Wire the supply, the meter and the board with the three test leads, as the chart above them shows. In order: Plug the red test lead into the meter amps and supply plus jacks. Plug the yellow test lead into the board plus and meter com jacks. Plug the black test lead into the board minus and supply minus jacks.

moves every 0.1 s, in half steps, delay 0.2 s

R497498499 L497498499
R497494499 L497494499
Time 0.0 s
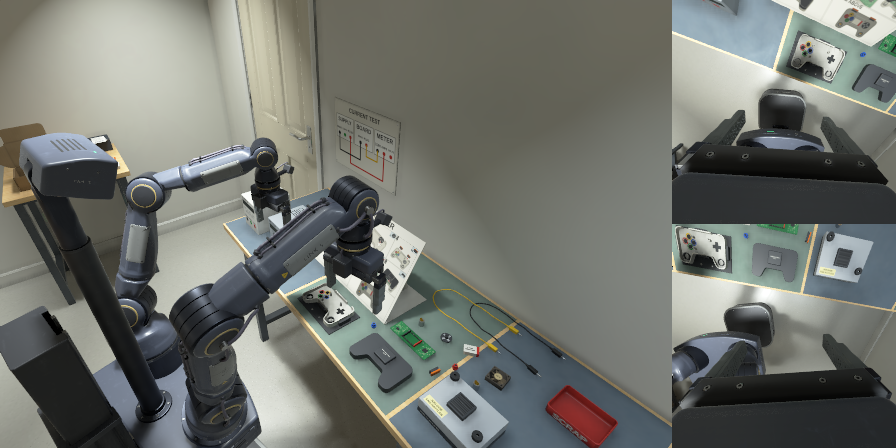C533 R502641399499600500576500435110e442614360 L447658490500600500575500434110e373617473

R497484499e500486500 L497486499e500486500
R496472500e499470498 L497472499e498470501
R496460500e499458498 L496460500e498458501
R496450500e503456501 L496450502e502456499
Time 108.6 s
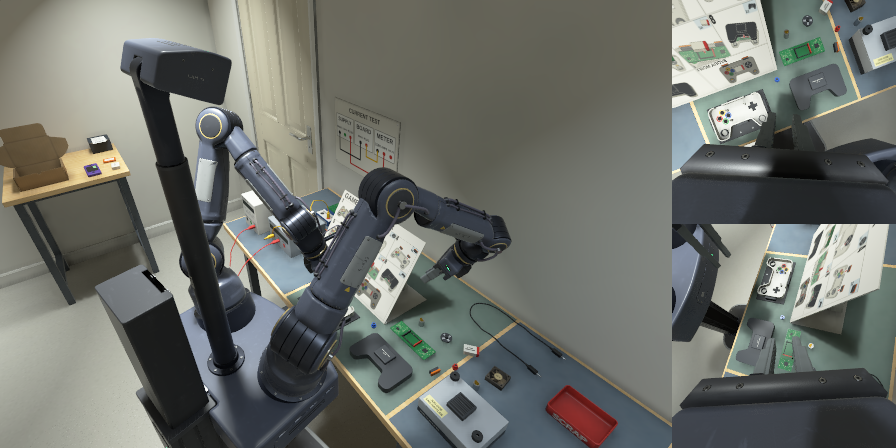C533 R554676452448580530559508581023e519590414 L494685456540592506515500401023e422580487

hold
R502500499496504500503 L498498501500500500511
R506502498492510501500 L501498502499500498500
R515508495483520501500 L505498502500500496500
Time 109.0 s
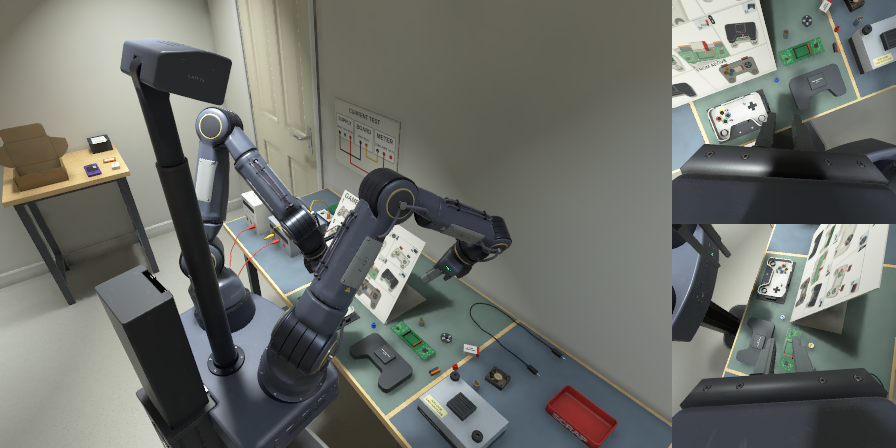C533 R554676452449581529559509580023e519590415 L494685456540592506515500401023e422580487

R525512491475530502500 L508496503500502496500
R533516490468540503500 L511496504499502494500
R536518489464544503500 L514494507501502493500
R539518490463546501500e504524540 L512494508501502493500
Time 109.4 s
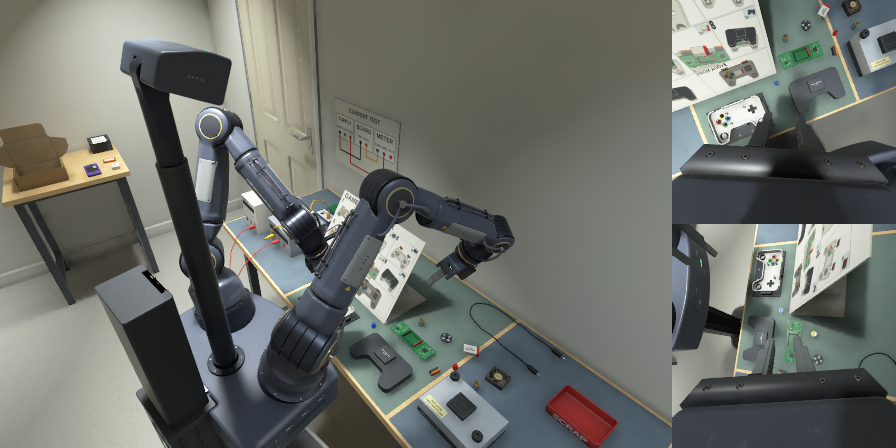C533 R559679451453584525574522563026e520592418 L496684457543590505514499401034e422580488

R537518490464548498500e502526540 L514494507501502493500
R537518490466550497500e504526535 L512496508501502493500
R539518490468548496500e507528532 L513496505501502493500
R538516488470550496500e507530532 L513494505499502492500
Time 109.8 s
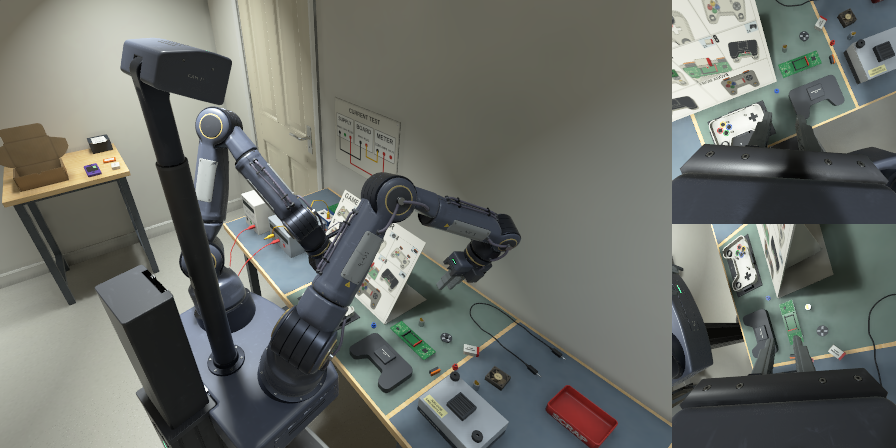C533 R569683449461591516591535521026e520597426 L500683459548588505513499401034e422580487

R538518488470552496500 L514494507499502492500
R537516490472550495500 L512494508501502493500
R539516490473550492500 L512494508501502493500
R540518487472552490500 L513494505501502493500
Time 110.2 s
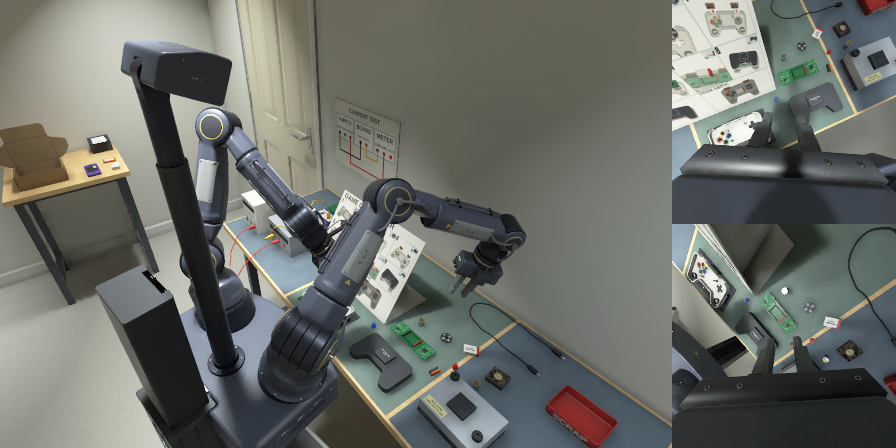C533 R578687446469595509592532479026e522603432 L503682461553585505511499401034e421580488

R538518488474554491500 L513494505501502493500
R537516490476554491500e509536526 L514494507501502493500
R539516490477554488500e507538527 L512494508500502491500
R537516490478552485500e509538525 L511494506500502491500
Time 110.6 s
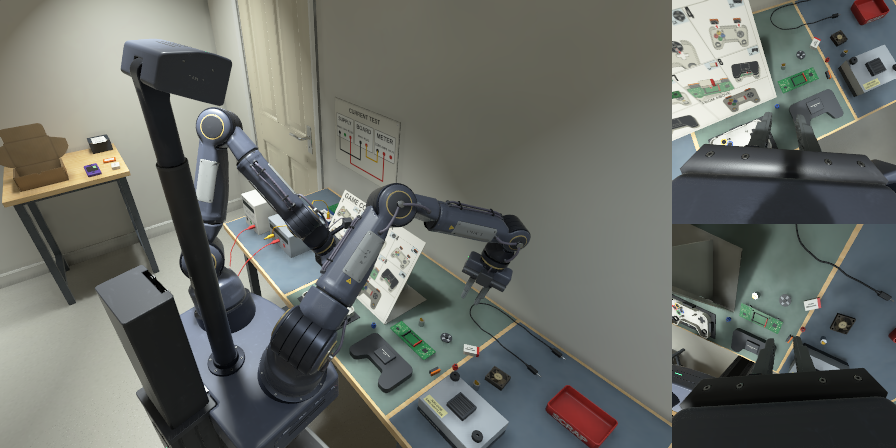C533 R585691444477597502580520443026e524610437 L506681462556582504510499400034e422580488

R538516488478554485500 L511494506501502493500
R538516488480552485500 L513494505499502494500
R541516489482554484500 L514496507499500494500
R539516490486554482500 L512496508501502493500
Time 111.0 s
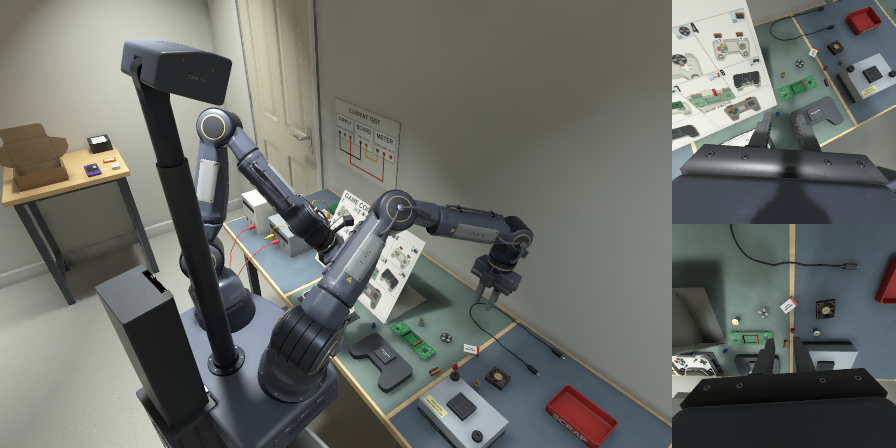C533 R594695442486599493553502415026e526618441 L509680463561579503508498400034e422580488

R538516488485554480500 L511494506501502493500
R539516490485554480500e514542511 L511494506501502493500
R539514490487556480500e514546511 L514494507501502493500
R539516490490556478500 L514494507500502491500
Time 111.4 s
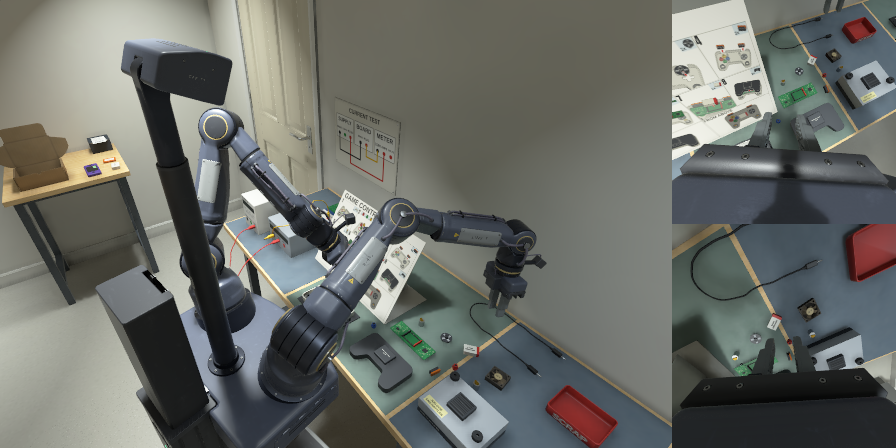C533 R603698440495599485515486402026e529626444 L512679465565576503507499400034e423581488

R539514490490554476500 L512494508500500491500
R538514488491552475500 L511494506501502493500
R538516488493554473500 L514494507501502493500
R538522488493554473500 L514496507501502493500
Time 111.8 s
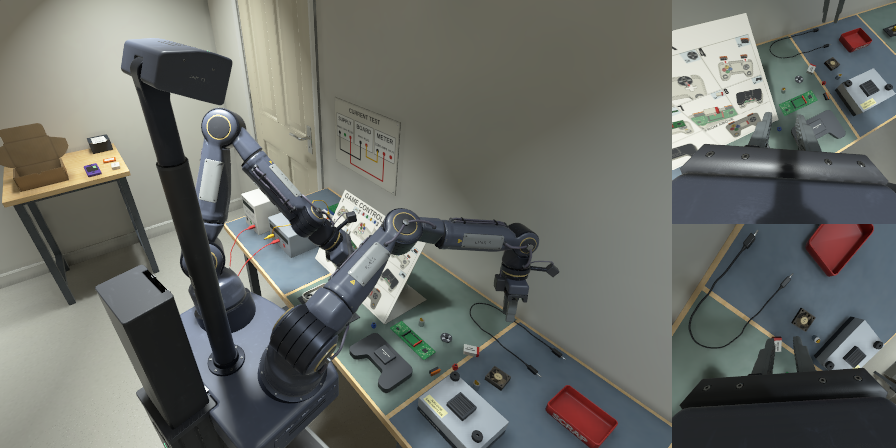C533 R612702438504597478473480406026e532634445 L515679467569572503505499400034e424582490

R537532486495552474500 L515498509500502491500
R534552479497552473500 L520504511500502489500
R530570474498552470500e510562502 L522510510502502488500
R526576474499546472500e508570503 L520512511502502488500
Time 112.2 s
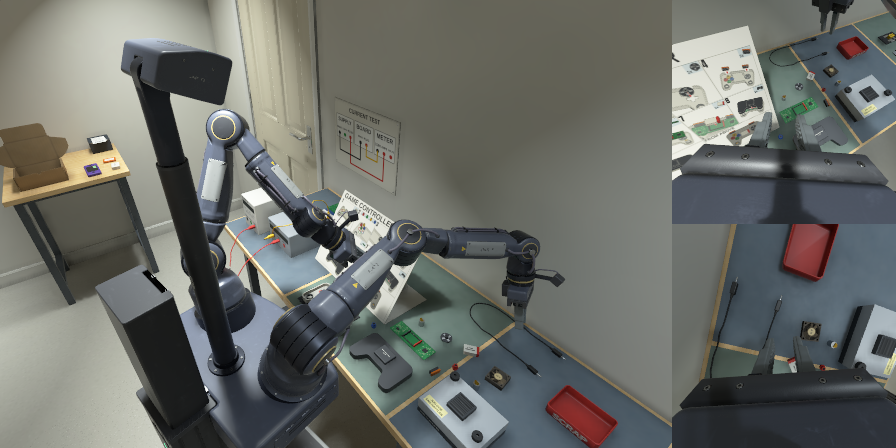C533 R620710434513595471436485425026e535643444 L519679469573568502504499400034e426585495

R520570476500540474500 L517510510502502490500
R514550481500528480500 L511506506501502493500
R506528489502516488500 L505504502500502496500
R501510493 L501500502
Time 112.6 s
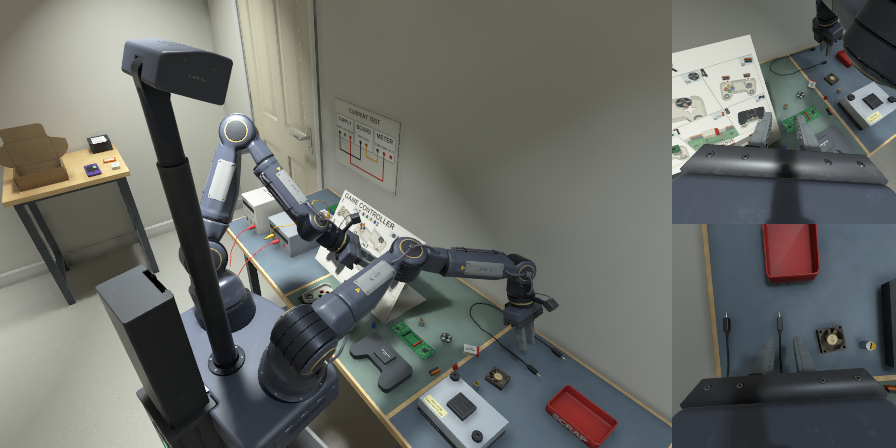C533 R625725430520592465415498447026e536655444 L524681471578563502502500400034e430590501

hold
hold
hold
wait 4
R497496499
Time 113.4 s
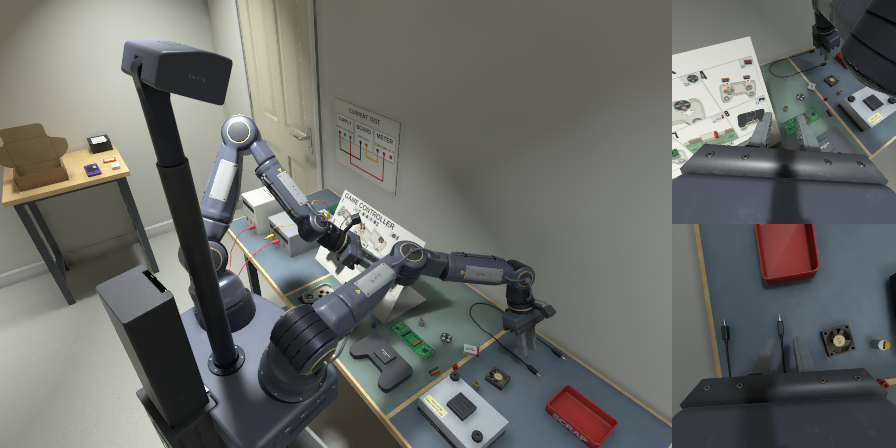C533 R625726429521591465414500449026e537656444 L524681471578562501502500400034e430591502

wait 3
R501502497
R505510496
R509524492
R512536488500502500500
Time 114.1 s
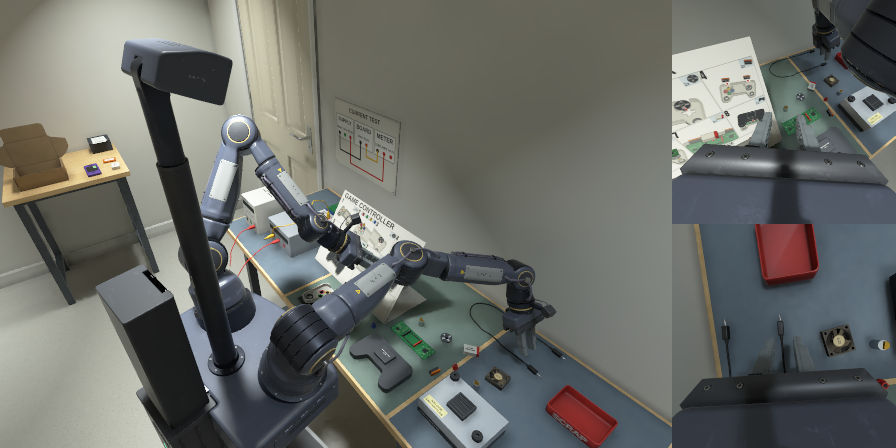C533 R626727429521591465414500449026e537657443 L524681471578562501502500400034e430591502

R513544484
R511542484
R508534488
R505522491
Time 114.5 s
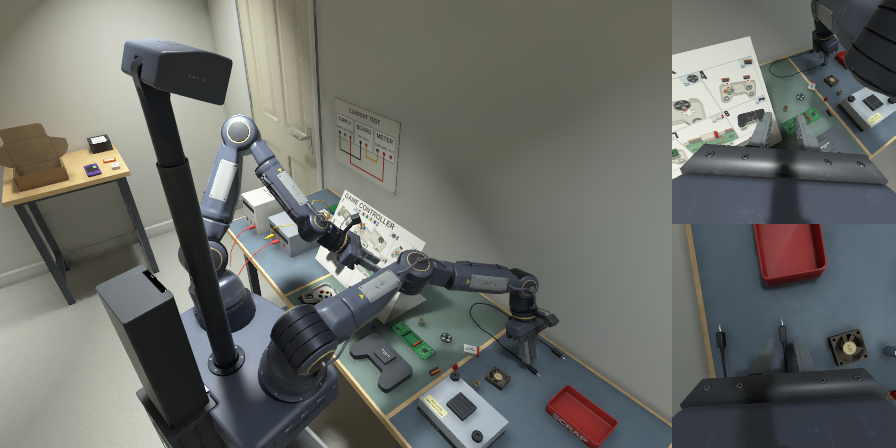C533 R629736426520591464413500450026e542663438 L524681471578562501502500400034e430591502

R501512493
R498506496
hold
R497498499
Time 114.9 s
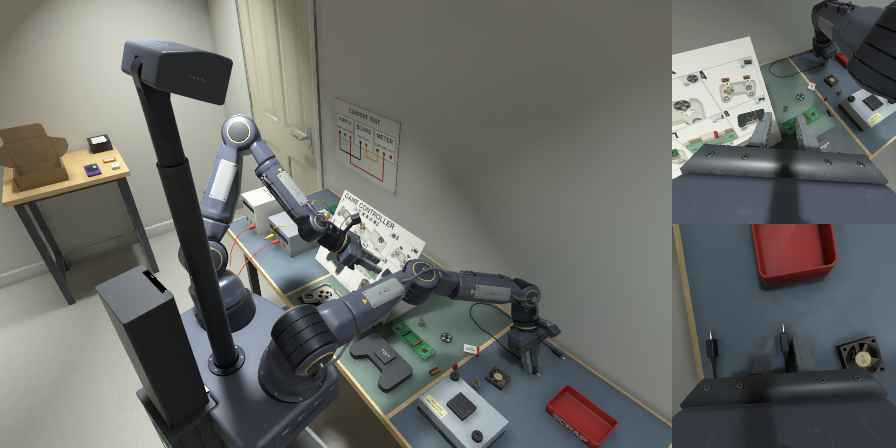C533 R630740424520591465413500450026e543665436 L524681471578562501502500400034e430591502

R497496499499500498474
hold
hold
R497498499
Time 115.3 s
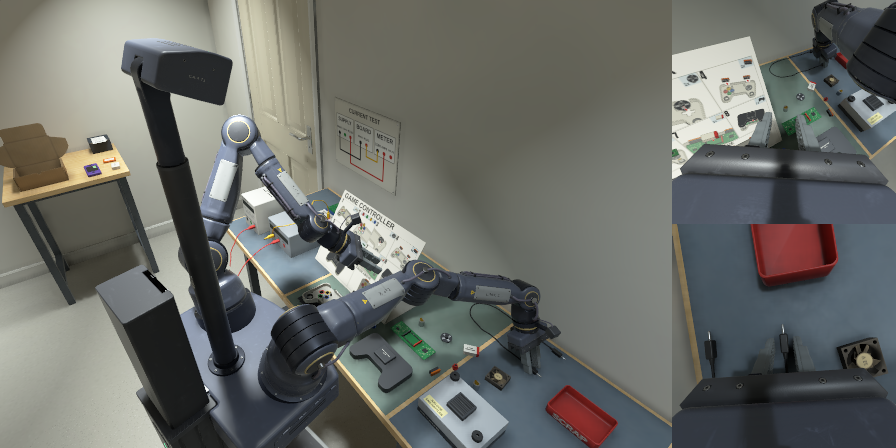C533 R630740424521591464413500450026e543665436 L524681471578562501502500400034e430591502

hold
hold
hold
hold
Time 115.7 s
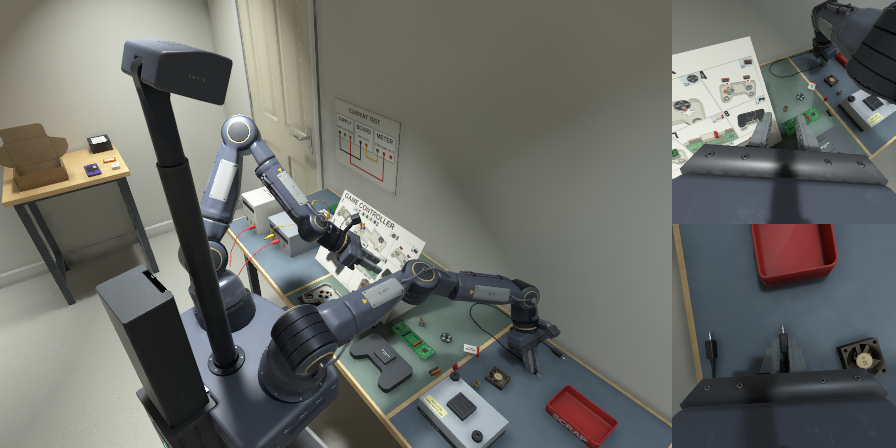C533 R630740424521591464413500450011e543665436 L524681471578562501502500400034e431591502

R497494499
R497488499
R497474499
R496462502
R496450502
R495440504500498500500
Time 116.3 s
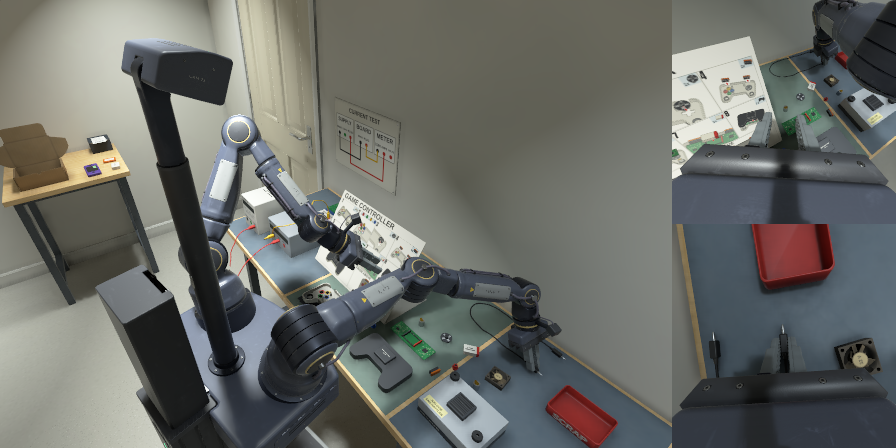C533 R630735424521591464413500450011e542662438 L524681471578562501502500400034e431591502

R491424510501496497500e484462524
R489408520500494496500 L499500498
R486394528499492494500
R484390529499492494500
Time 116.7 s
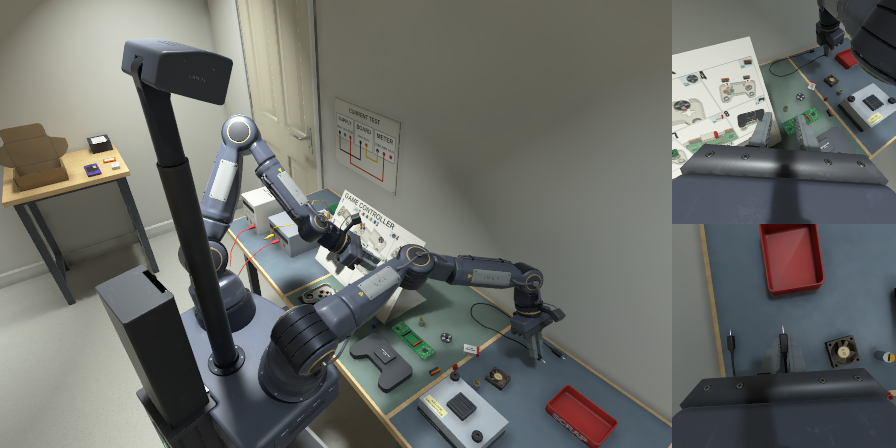C533 R629720427523591466415502448011e538653443 L524681471578562501502500400034e431591503

R483388531501492493500
R485386531499492494500e470446515
R485386531499492494500e472450510
R485388531499492494500e472450506
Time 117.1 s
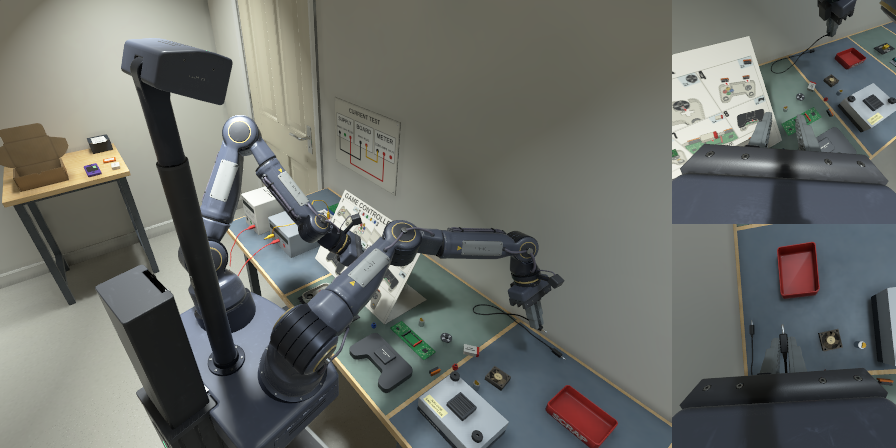C533 R626696434530590467418506442011e530639448 L524681471578562501502500400034e431591503

R485386531501492493500e475450502 L500498500
R485388531501490493500e480452498 L502500499e507500497
R484390529501490493500e480454494 L506502498e511502495
R485386526500488491500 L512504493e519508498
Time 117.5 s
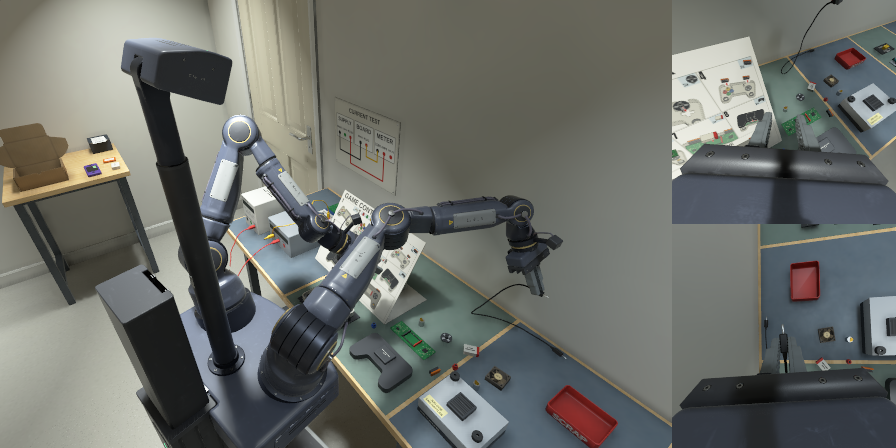C533 R623670441537588471424511436011e525628448 L525682471578562501502500400034e431591502

R487382521498484486500 L534514488e541520500
R487382514498478481500 L557524480e564532496
R488386507498474479500 L577534476e580542489
R488380503498472475500 L588538471e590548481
